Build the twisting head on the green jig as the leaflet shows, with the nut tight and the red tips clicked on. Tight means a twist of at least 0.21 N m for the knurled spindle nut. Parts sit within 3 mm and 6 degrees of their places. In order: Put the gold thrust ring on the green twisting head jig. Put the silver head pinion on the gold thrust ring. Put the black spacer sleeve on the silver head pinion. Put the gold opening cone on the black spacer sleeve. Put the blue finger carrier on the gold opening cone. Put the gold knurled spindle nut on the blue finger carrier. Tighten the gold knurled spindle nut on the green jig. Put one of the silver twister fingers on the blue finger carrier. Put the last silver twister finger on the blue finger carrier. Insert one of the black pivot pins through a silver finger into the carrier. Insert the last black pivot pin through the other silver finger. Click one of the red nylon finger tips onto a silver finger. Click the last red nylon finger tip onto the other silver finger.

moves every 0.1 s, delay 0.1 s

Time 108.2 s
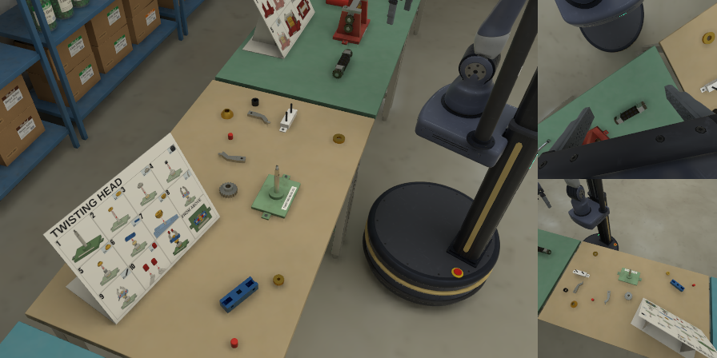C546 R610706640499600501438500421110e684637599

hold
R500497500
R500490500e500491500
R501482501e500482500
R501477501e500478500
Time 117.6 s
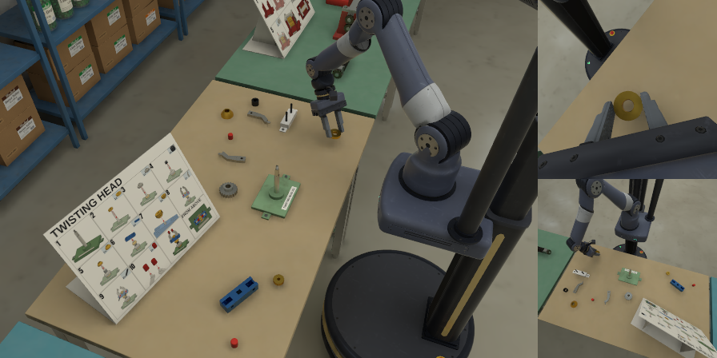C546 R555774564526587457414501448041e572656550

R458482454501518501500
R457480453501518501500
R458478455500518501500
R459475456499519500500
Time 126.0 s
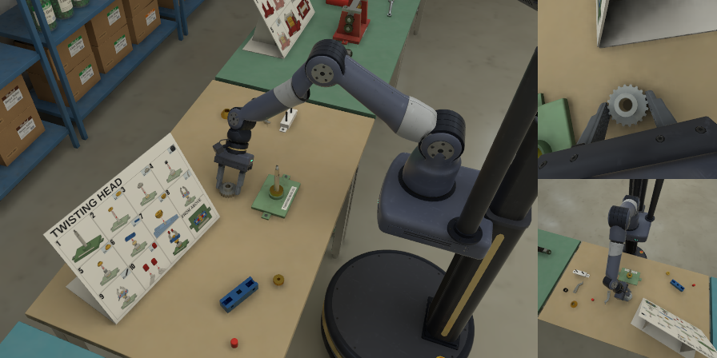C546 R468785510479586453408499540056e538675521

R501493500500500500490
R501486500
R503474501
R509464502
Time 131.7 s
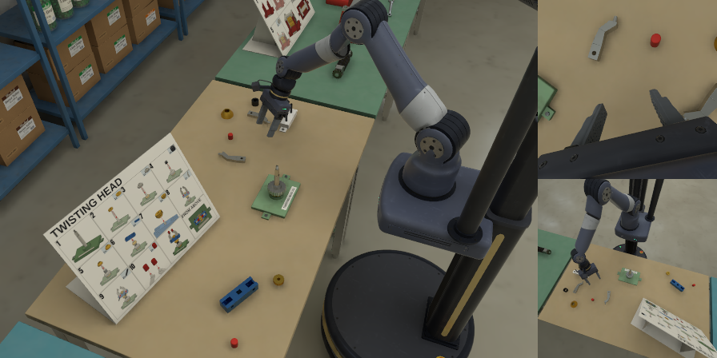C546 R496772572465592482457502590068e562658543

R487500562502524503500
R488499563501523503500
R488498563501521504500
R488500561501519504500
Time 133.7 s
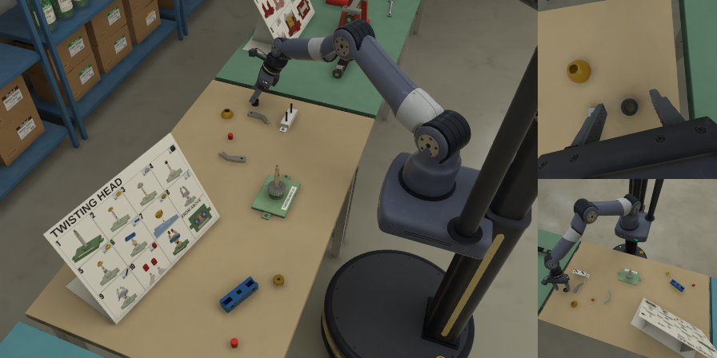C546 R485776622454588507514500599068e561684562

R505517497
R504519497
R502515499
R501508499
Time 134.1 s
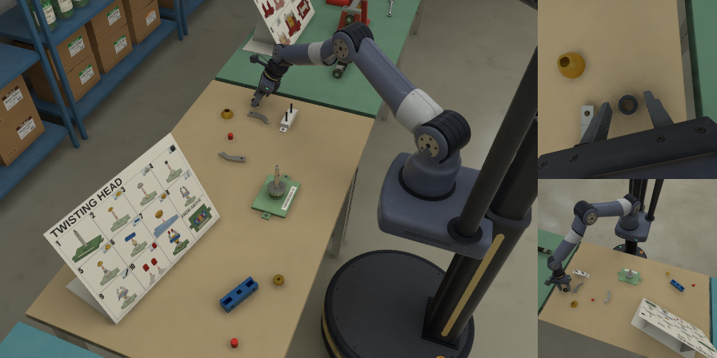C546 R486783622454588507514500599051e560686563

R501502499
hold
hold
R500499500500500500460
R500499500500500500460
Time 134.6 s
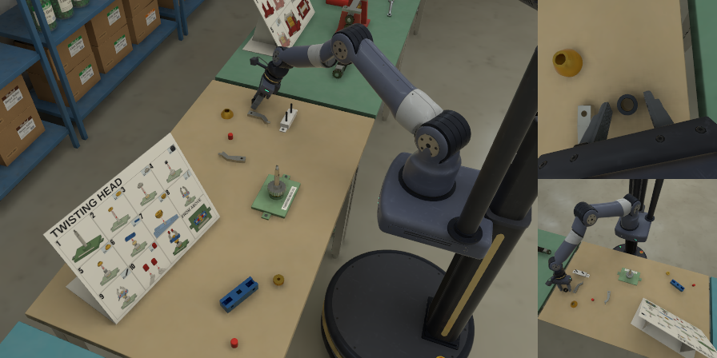C546 R487785622454588507514500599051e560687564

R501499499500500500460
R501499499500500500460
hold
hold
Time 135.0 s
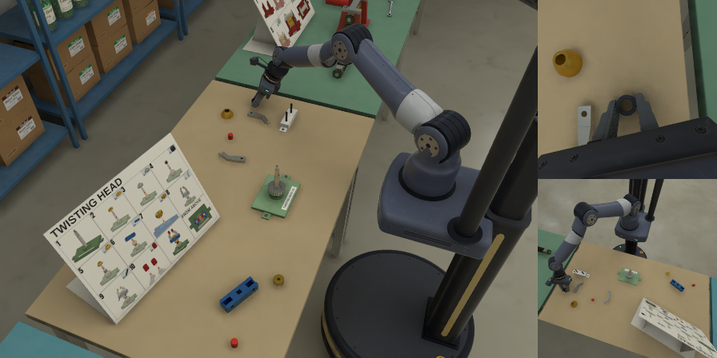C546 R486785622454588507514500599027e560687564

R501498499
R501493499
R501487498
R503480491501497500500
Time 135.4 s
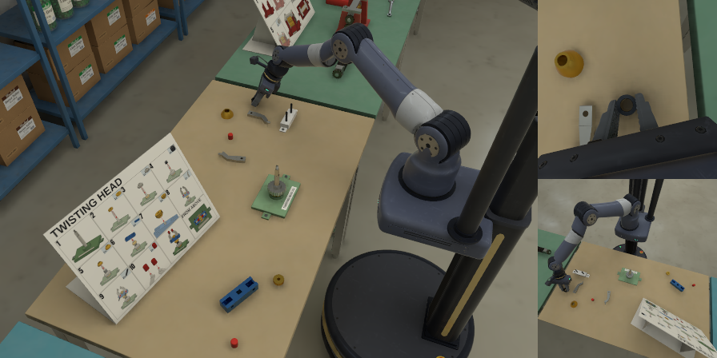C546 R486783622454588507514500599027e560687563

R504475481501493499500
R507476463501489497500
R511481447500485496500
R513483439500482496500
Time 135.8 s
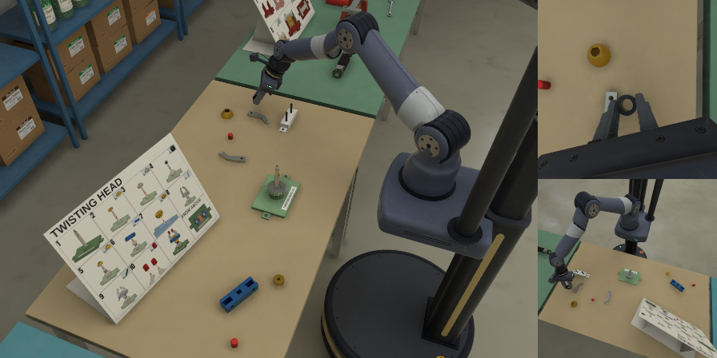C546 R489774610456590502502498600027e562676559

R513485436500479496500
R513486437500478496500
R514486437500477496500
R514484435499475497500
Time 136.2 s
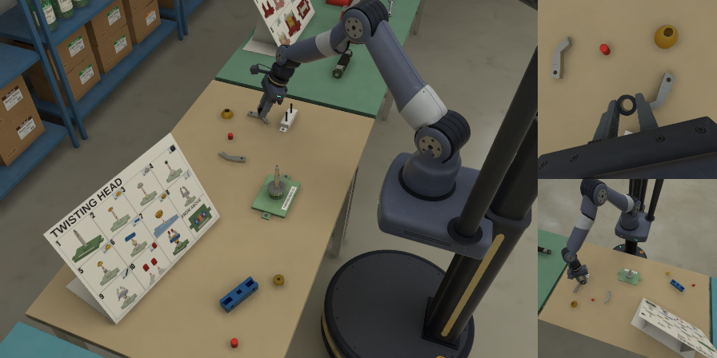C546 R494768583462592491472498596027e563660547

R514483435498474498500
R514482437498474499500
R514481438497475500500
R513479437497476501500
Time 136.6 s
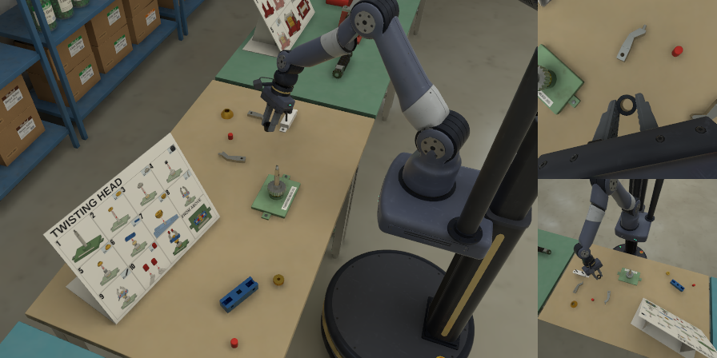C546 R500761555471593476438500578027e566649535

R513478439497477502500
R513476438496478503500
R513476440496480503500
R512479444496483503500
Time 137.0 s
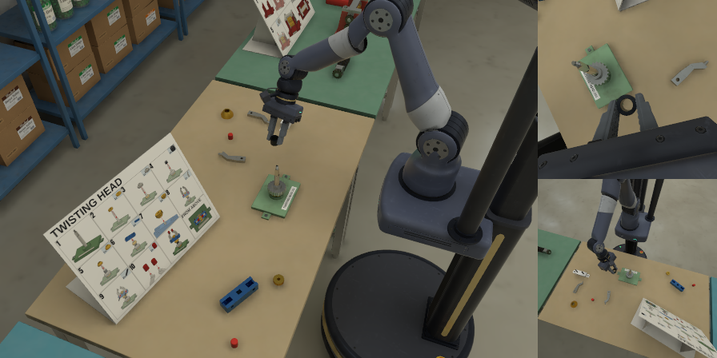C546 R505751529478591464416501554027e571641523

R510484452496486502500
R507494467497490501500
R503504483498495501500
R501505493499498501500
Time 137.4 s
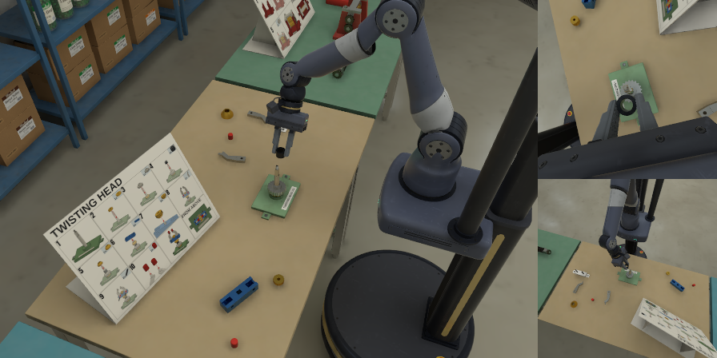C546 R509747511483589457407500538027e575636514

hold
R501499500
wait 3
R501500501
R501500502
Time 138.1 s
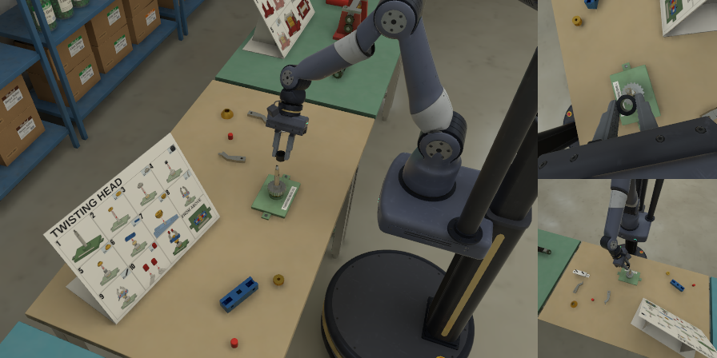C546 R509748510483588456407500537027e574636514

hold
hold
hold
R498500494
R494500488
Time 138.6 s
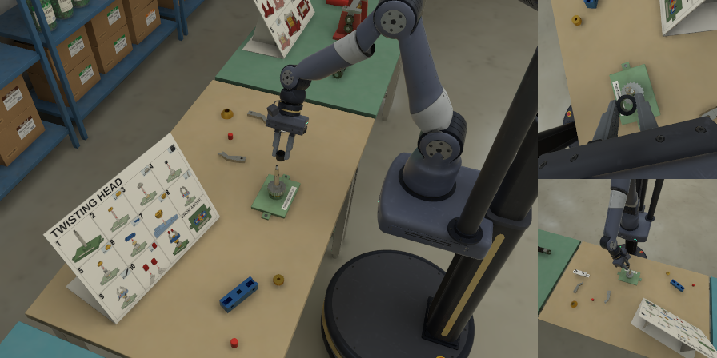C546 R509748510483588456407500537027e574636514

R494501488
R496502491
R498505495500500500500
R500509498
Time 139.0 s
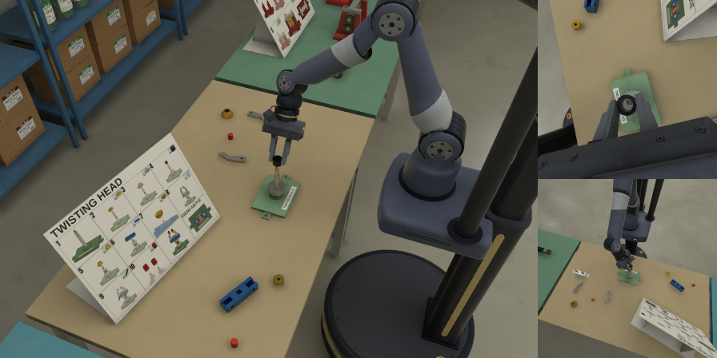C546 R506749505483588457407500537027e573637512

R501514500
R501518501
R501521501
R501524500
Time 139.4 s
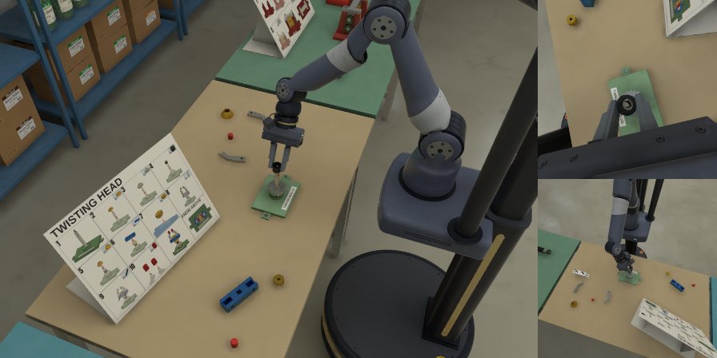C546 R506756505483588456407500537027e569639513

R501527500
R501528500
R501521501
R501512501
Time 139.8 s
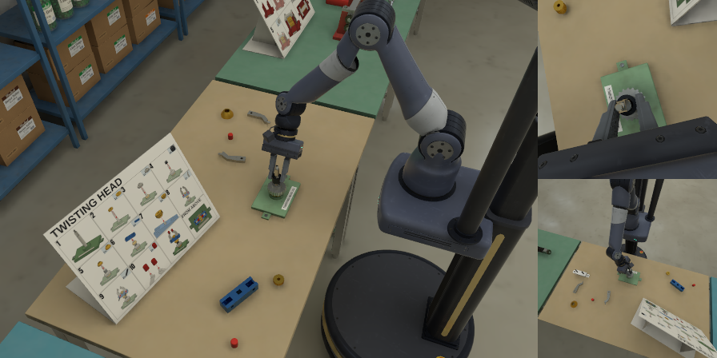C546 R506768505483588456407500536027e561645516

R501504500
R501501500
hold
hold
R501500500500500500540
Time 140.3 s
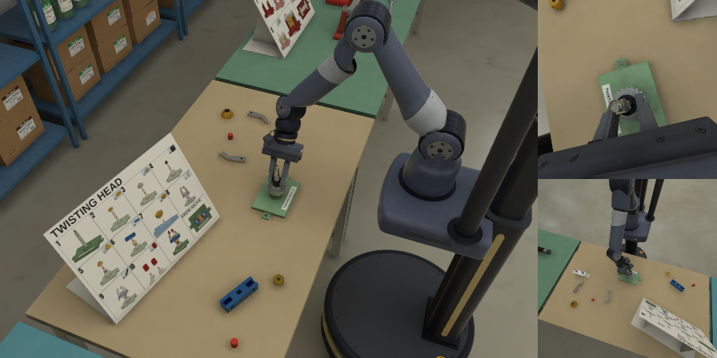C546 R506770505483588457407500537027e559647516

R501500500500500500540
R501500500500500500537
hold
hold
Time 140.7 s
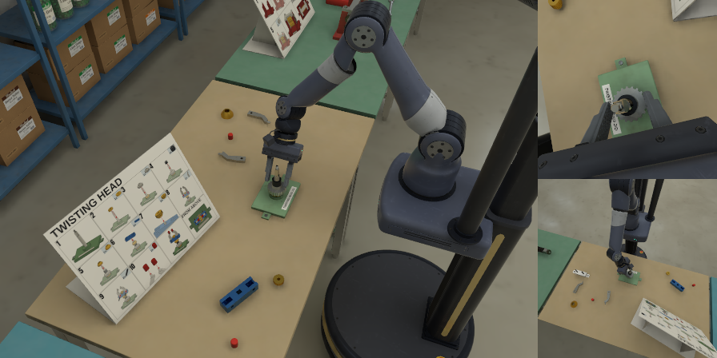C546 R506770505483588457407500537053e559647517

hold
hold
hold
R502494503
R503486507
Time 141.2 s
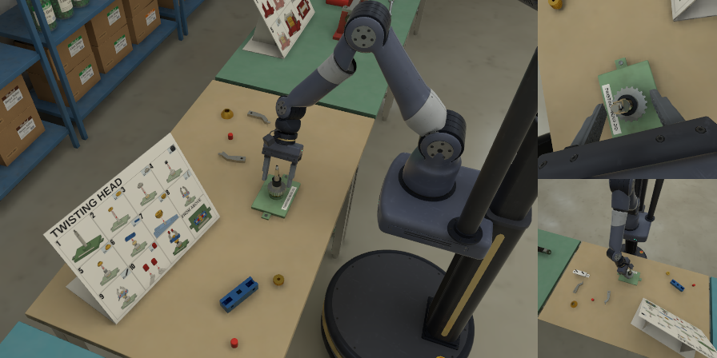C546 R506770505483588457407500537068e559647516

R503480514
R500478522
R492485533
R482496546
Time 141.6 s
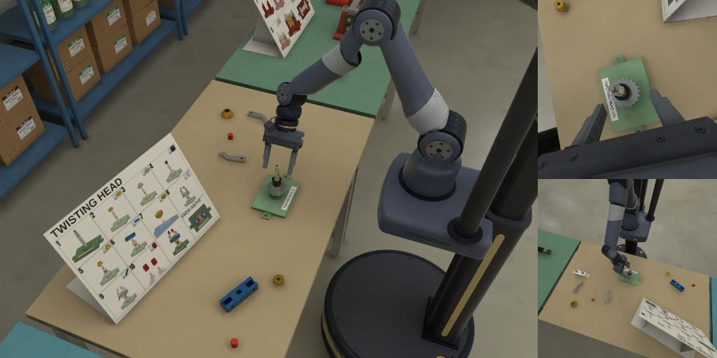C546 R506762513483588457407500537068e564644518

R475504555
R473508557
R471509558501503500500
R471509558502509498500
